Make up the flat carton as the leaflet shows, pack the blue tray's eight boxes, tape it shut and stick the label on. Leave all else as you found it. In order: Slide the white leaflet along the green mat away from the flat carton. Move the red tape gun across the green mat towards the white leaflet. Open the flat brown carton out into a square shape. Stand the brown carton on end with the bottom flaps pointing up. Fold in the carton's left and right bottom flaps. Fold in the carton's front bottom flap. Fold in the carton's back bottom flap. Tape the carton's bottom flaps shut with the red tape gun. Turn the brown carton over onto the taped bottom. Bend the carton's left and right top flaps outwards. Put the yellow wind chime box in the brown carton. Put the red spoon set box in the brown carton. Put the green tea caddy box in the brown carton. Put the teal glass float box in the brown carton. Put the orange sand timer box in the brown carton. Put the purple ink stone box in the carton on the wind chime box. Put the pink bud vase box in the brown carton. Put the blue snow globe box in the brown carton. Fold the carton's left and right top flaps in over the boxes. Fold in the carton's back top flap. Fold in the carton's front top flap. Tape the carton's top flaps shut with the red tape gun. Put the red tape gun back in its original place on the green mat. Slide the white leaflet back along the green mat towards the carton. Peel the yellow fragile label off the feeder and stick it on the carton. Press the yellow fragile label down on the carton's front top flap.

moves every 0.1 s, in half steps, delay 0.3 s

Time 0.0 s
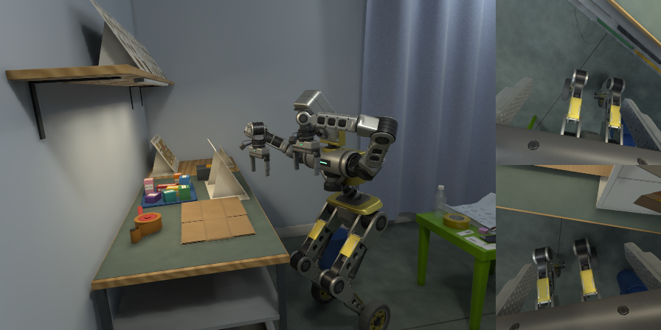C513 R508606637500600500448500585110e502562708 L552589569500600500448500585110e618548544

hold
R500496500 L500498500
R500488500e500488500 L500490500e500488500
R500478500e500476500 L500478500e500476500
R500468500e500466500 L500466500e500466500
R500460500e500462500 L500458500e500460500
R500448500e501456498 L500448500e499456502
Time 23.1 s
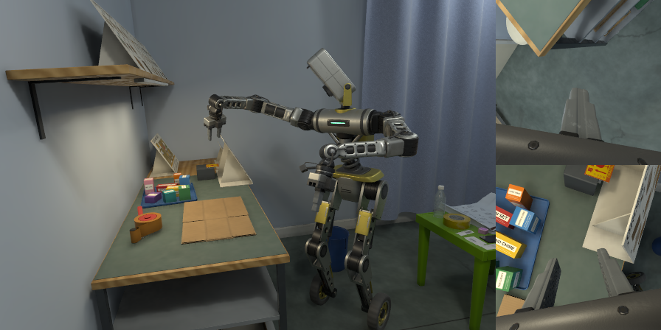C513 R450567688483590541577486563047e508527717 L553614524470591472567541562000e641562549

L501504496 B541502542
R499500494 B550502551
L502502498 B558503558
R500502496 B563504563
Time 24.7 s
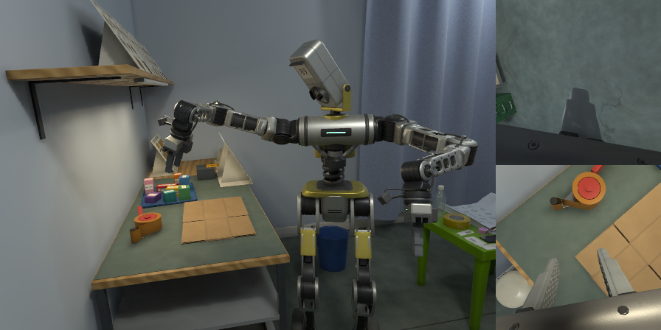C513 R429567522464590526532485594047e464527577 L603614438489591461524540588000e666562505

hold
hold
hold
hold
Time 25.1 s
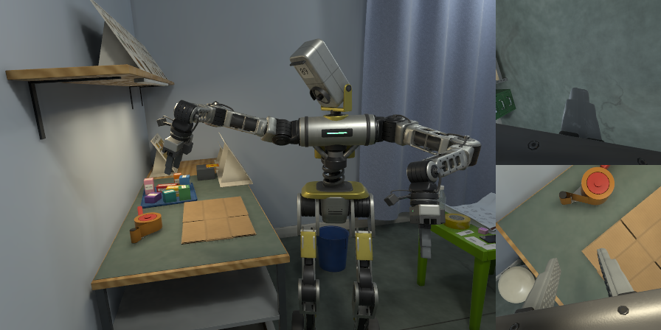C513 R429567520464590525531486594047e463527577 L604614438490591461524541588000e666562505

R511550500484520487500
R523602497468542473500
R533622495460558466500
R542608490459566463503
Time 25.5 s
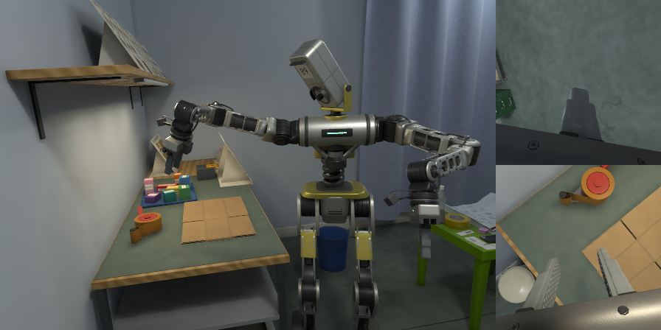C513 R430571520468592523535489593047e463529577 L604614438490591461524541588000e666562505

R547586483459570458500
R545568476463572456500
R541548472467574455500
R535530469470576454500
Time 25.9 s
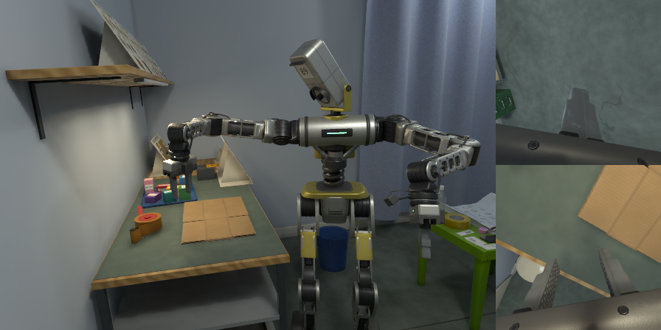C513 R439594518501600502572497569050e458540586 L604614438490591461524541588000e666562505

R527514468473576451500
R517504466476576450503
R507492464478574449500
R498484464479574447500
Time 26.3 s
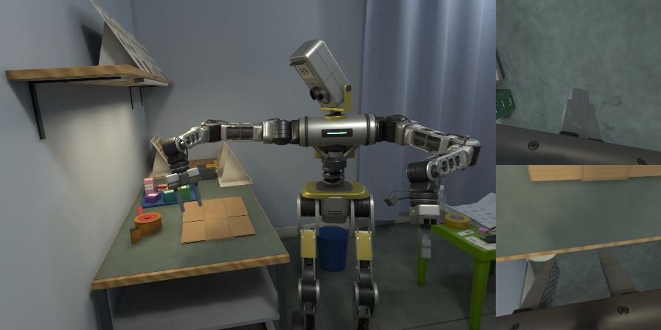C513 R446601512528592472595478524050e457547594 L604614438490591461524541588000e666562505

R486476466483572445500
R476470470483572443500
R465466474483570443500
R457466479484570441500
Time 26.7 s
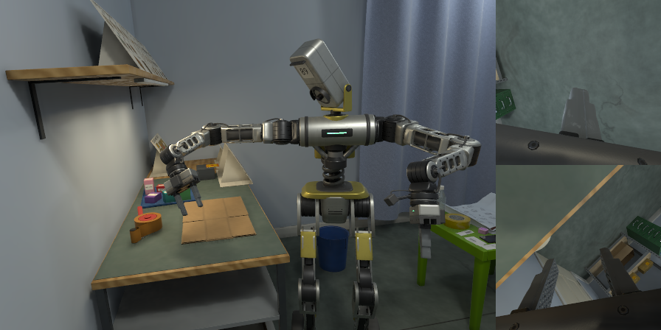C513 R446598504537573442580443479053e457550601 L604614438490591461524541588000e666562505

R446464483484568441500
R437464490483566438503
R427464497483566438500
R421468505483566438500e508514523
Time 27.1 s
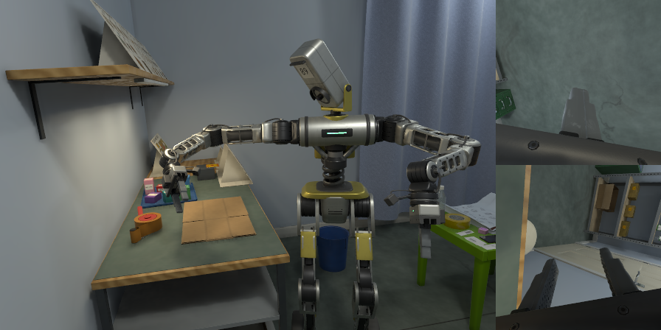C513 R437591499527550418530415458053e458552606 L604614438490591461524541588000e666562505

R416472512481564437500e506514522
R413476519478562436500e508514521
R409480530478562436500
R407486538478562436500
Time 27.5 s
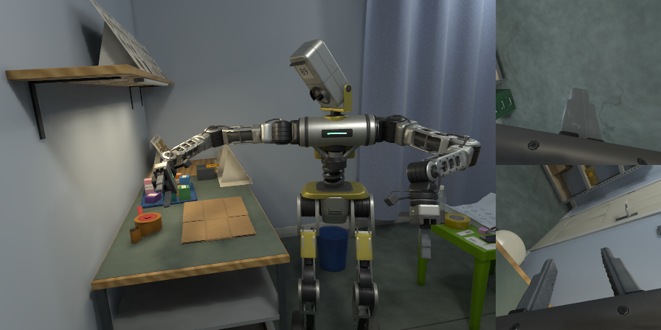C513 R421584500503532405469410469056e459555611 L604614438490591461524541588000e666563505

R408494547476562435500
R409498554473562436500
R411506564473562436500
R417512566472560438500
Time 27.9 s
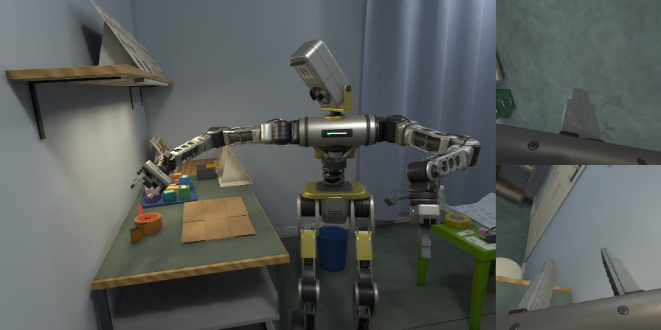C513 R401581507472522407425435508056e460556615 L604614437490591461524541588000e666562505

R428516567472556444500
R439518565473552451500
R446524570473552451500e501468503 Le500500500
R448532580471558446500e503466499
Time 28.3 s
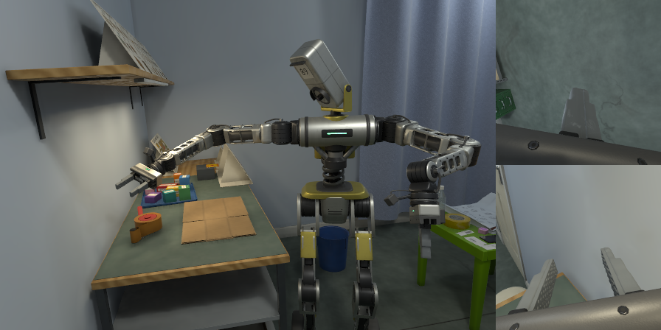C513 R383583521443524421418478552056e460553617 L604614438490591461524541588000e666562505

R453540589469562445500e504472502
R463548595467566445500
R474552596467568445500
R487554595467568446500
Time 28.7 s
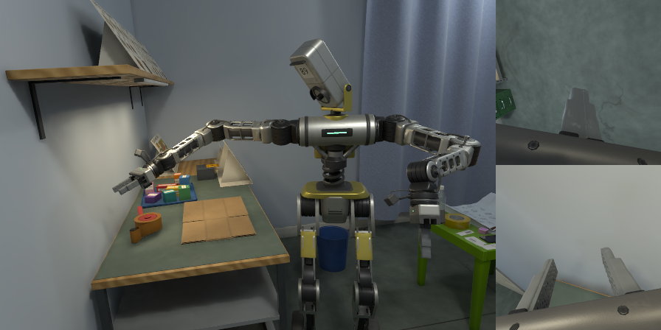C513 R372589537426536443446520582056e460547618 L604614437490591461524541588000e666562505

R499556593468568447500
R511560590468570447500
R524558585470572448500
R535556580471572451500
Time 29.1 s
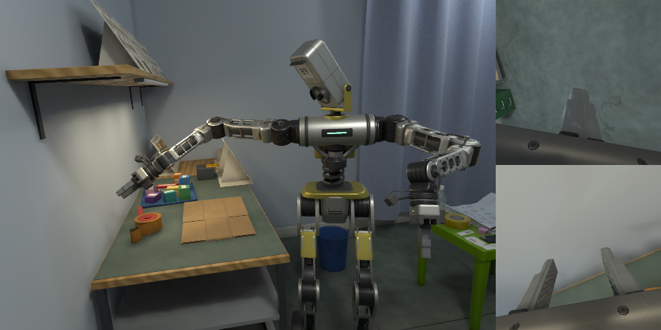C513 R368601558423556471505551586056e461544619 L604614438490591461524541588000e666562505

R546554574473574451500
R559552569476574450500
R555540550481560457500
R531520524491532476500
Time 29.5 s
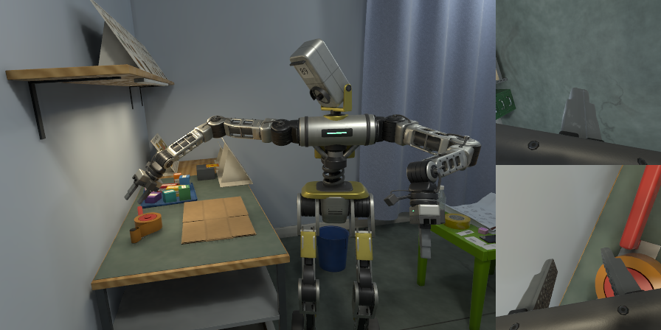C513 R375613575439579494564553555056e461544620 L604614438490591461524541588000e666562505

hold
hold
hold
R485524504501500503497
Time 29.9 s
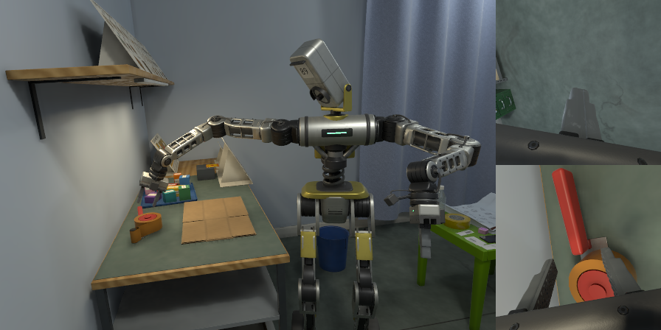C513 R382618582456590502586542530056e461544620 L604614438490591461524541588000e666562505

R474548510502500501495
R469558511500500500500
R472552510500500500496
R479542508
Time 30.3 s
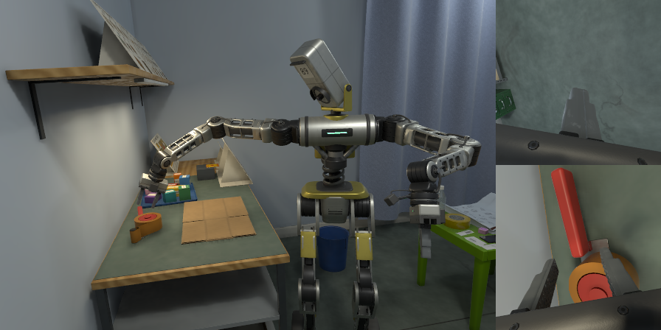C513 R380623583455589503586542530051e460546617 L604614438490591461524541588000e666562505

R483532504500500500495
R486528503
R487526501
R491516501
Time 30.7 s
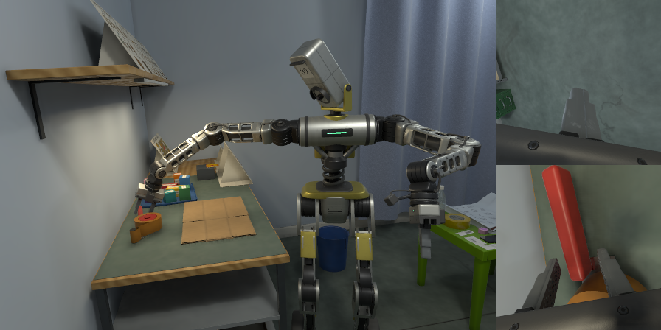C513 R375632584455590503586542530042e458552610 L604614438490591461524541588000e666562505

hold
hold
R500500500500500500485
hold
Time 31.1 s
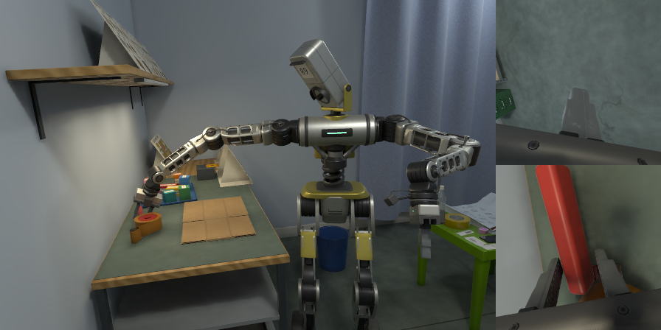C513 R373636584455589503586542530042e458555606 L604614437490591461524541588000e666562505

hold
hold
R504502500
R521502502500500500490
R539502506500502500500
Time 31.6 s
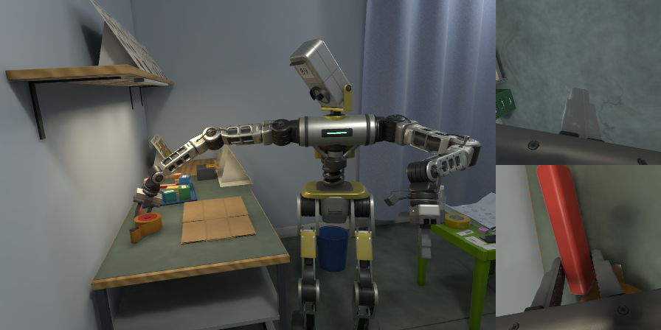C513 R373636584455590503586542530034e458555606 L604614438490591461524541588000e666562505

R552508505501502498490
R556516502501500498495
R556518502501500498500
R555516504
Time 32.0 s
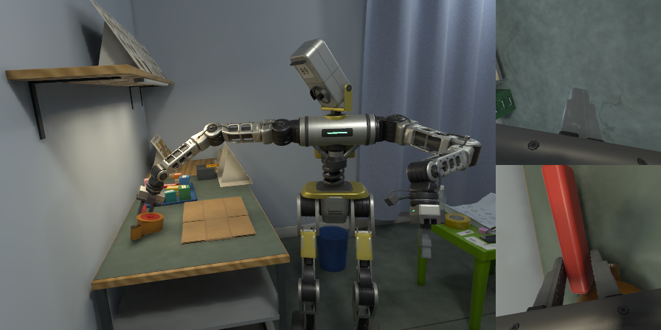C513 R378634586454589503586543528030e459550613 L604614438490591461523541588000e666562505

R559516506502500496500
R554516506502500496511e510486526
R538516503
hold
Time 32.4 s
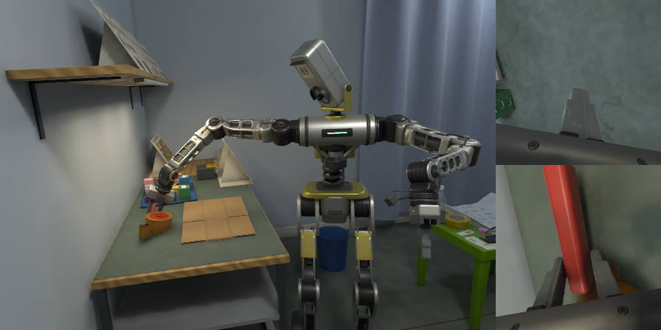C513 R388634587454589503586544526031e461544619 L604614438490591461523541588000e666562505

hold
hold
hold
hold
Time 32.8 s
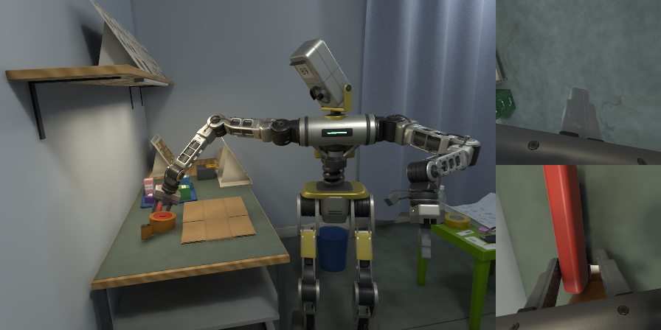C513 R392635588454589504586543526043e462543622 L604614437490591461524541588000e666562505

R500504504511508490500
R501506507520514478500
R501508507523518473500
R501506507522518475500
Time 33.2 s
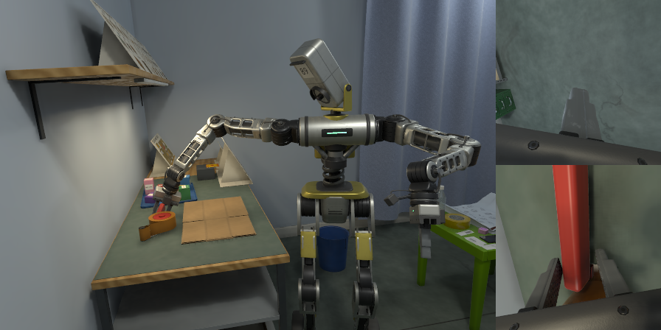C513 R392636588457590507588540526042e461544620 L604614438490591461524541588000e666562505

R501506507522518475500
R501506507522518475503
R501504507521516476500
R501504507520514478500
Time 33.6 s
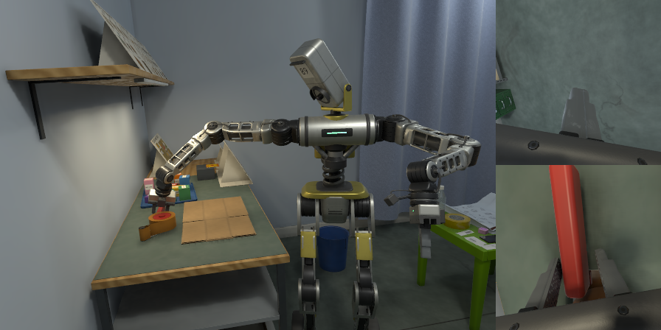C513 R393637590477594527597518519042e458552609 L604614438490591461524541588000e666562505

R502502505515510485500
R502500501508506492500
hold
R497500501499500502460
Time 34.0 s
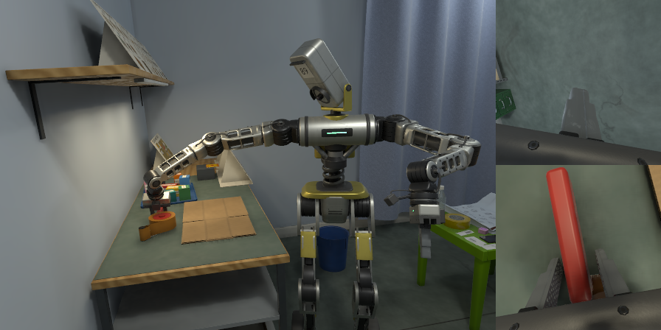C513 R393639590496591541599500510045e458562594 L604614437490591461524541588000e666562505

R497500501499500502460
R499500502500500500460
R500500500500500500490
R500500500502500501490
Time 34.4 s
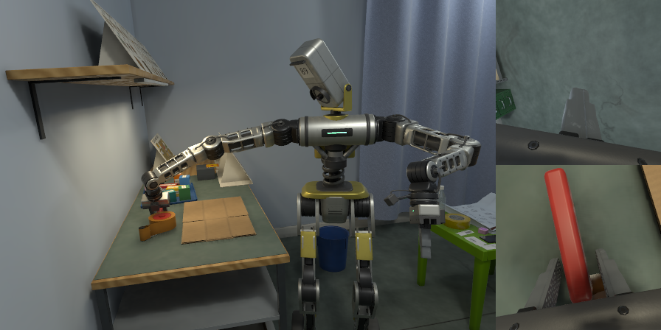C513 R393638591496591542600500509021e458563593 L604614438490591461524541588000e666562505

R500500500500500500490
hold
hold
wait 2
R500452500 L500534500
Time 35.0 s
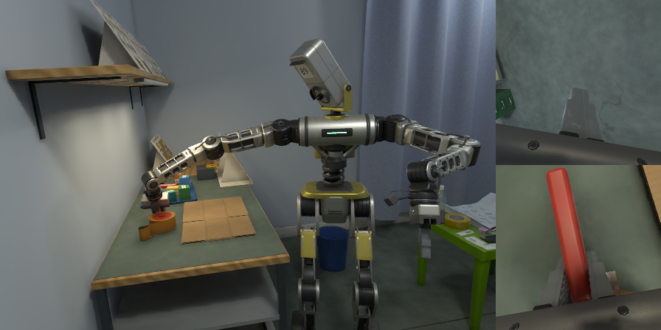C513 R393638591496591542600500509022e458563593 L604614438490591461524541588000e666562505

R500404500 L499562497
R502380501 L500550500
R506384492498498499500 L503516499
R517402470500482500500 L500502500
R530422445500466500500
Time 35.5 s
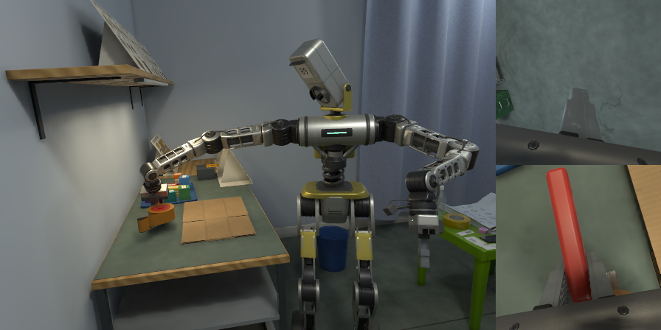C513 R393623591496591542600500510022e457555600 L604623437490591461524540588000e665566505

R541438424500452500500
R546446413499446497500
R549450408499444497500
R549452406499444497500
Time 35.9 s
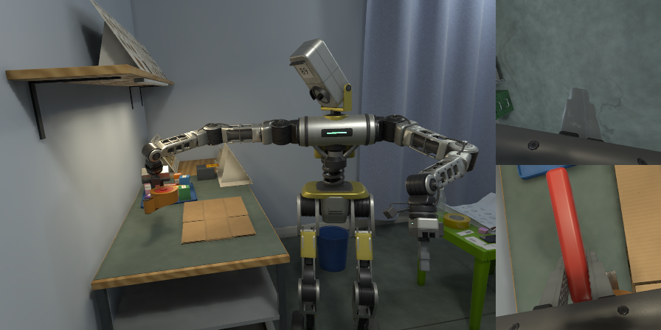C513 R399605581486590541595501532022e458550609 L604623437490591461524541588000e665566505

R552452405499442497500
R552452405497442497500
R552452405497444497500
R552450405498444499500
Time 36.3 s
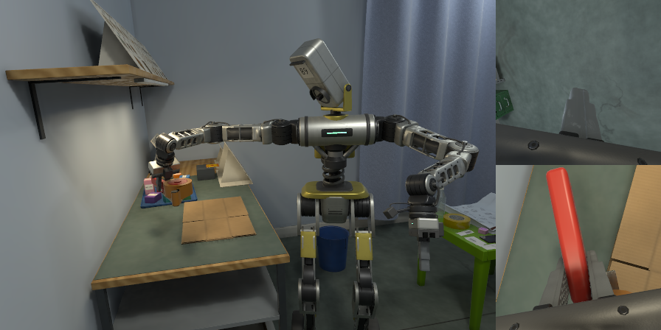C513 R409595561471590532573500568022e458550608 L604623437490591461524541588000e665566505

R553450403500444500500
R555450404499444497500
R555452404499444497500
R554452406499444497500e500494445 Le502500501
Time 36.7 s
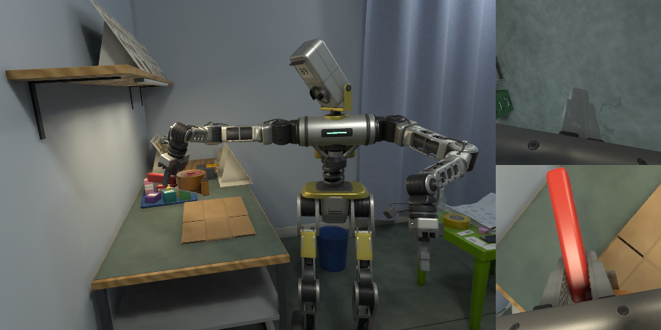C513 R420585541460590517539500592022e457551601 L604623437490591461524541588000e665566505

R554450406501444498500e503490442
R556448405501442498500
R558450405501442498500
R556452405499444497500
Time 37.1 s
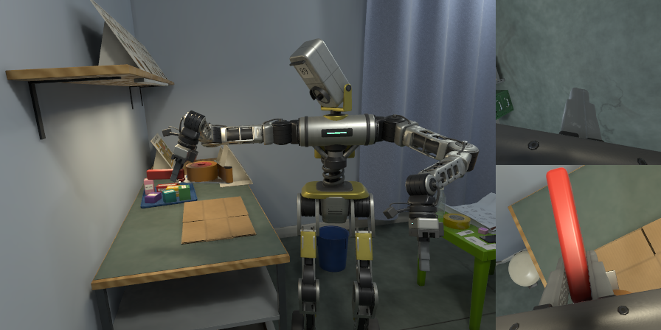C513 R432574521457590499498500600022e457550589 L604623437490591461524541588000e665566505

R558452405499444497500
R558450405500444500500
R560450406500442500500
R555452413500446500500e529468434
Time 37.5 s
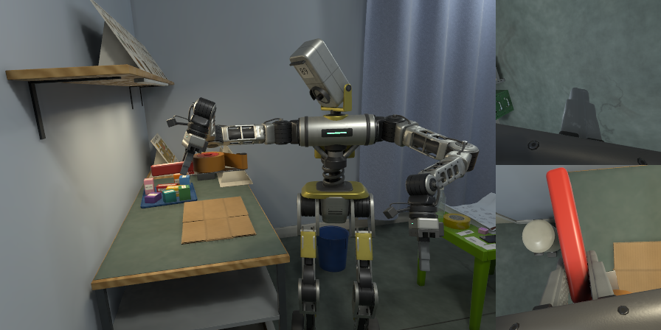C513 R444564501462591481457500590022e460547575 L604623437490591461524541588000e665566505

R536468446501466498500
hold
hold
hold
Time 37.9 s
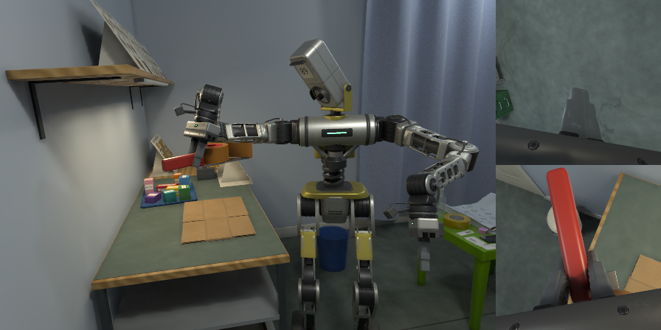C513 R455555484471590469428500569022e465542562 L604623437490591461524541588000e665566505

hold
R502498501
R502498501503500499500
hold
hold
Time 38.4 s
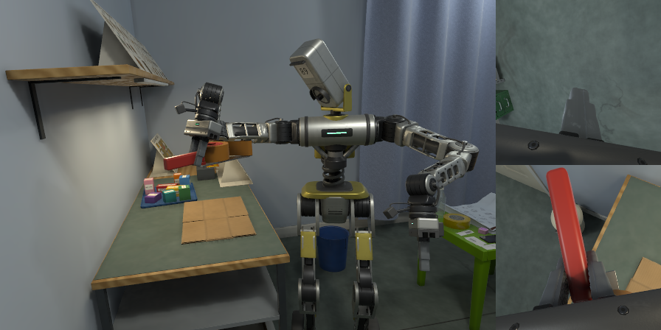C513 R455555484471590469428501569022e465543563 L604623437490591461524541588000e665566505

R501498503 B499500497
B499500488
B500500475
R498498504 L497498501 B500500461
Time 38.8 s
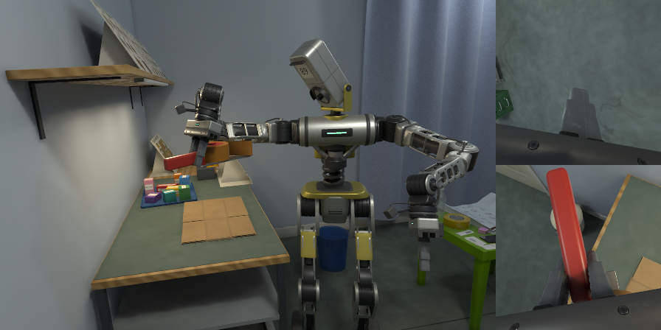C513 R455555484471591469428500569022e465543563 L604623437490591461524541588000e664566505

B499500449
R499498504 L497498501 B499500440
R501496504503500499500 B499500432
L498500499 B499500427
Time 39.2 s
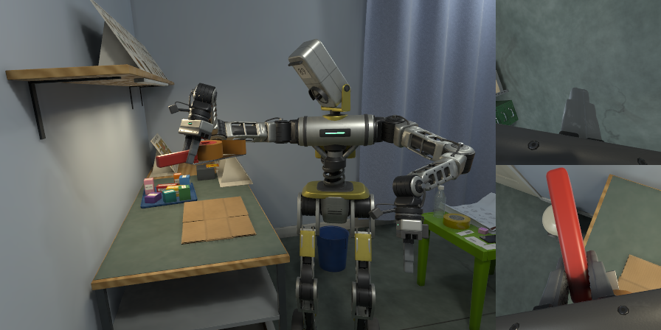C513 R444556499468591472436500576022e462543576 L587623437485591462533541585000e654566498

R502498502 B499500424
B499500423
B499500425
B499500429
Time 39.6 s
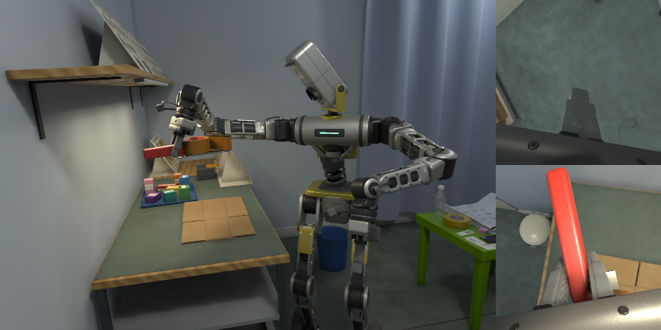C513 R426556532463591480453500588022e461543604 L553623441478591466550541576000e632566487

B499500436
L502500500 B499500445
B499500456
R502496498 B499500469
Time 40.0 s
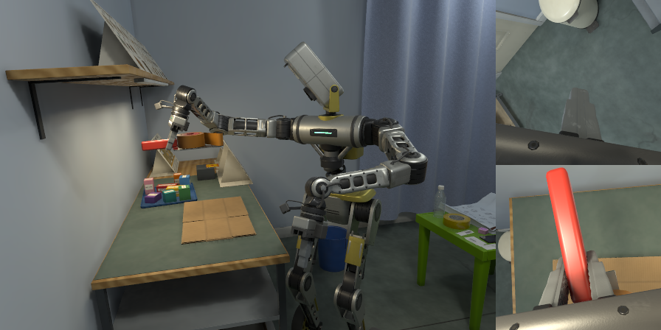C513 R416556568460591488473500596022e465543631 L521623453471591471565540564000e607566481

L504500499 B500500482
R503498495 B500500491
R503498495 L503500497 B498500489
B494500476
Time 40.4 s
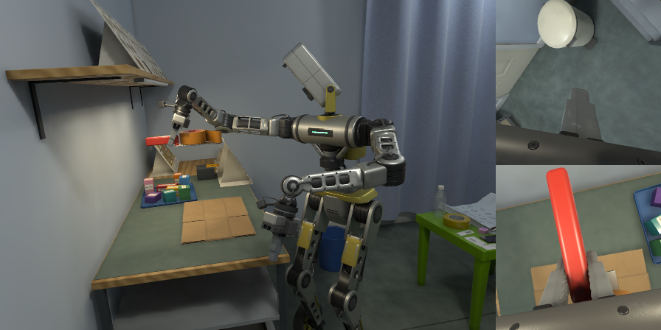C513 R414555586459591492482500598022e469543643 L507623461469591474571541557000e596566479

R501496506 L499498502 B491501460
B488501447
R502498506 B486501438
L500500500 B485501431
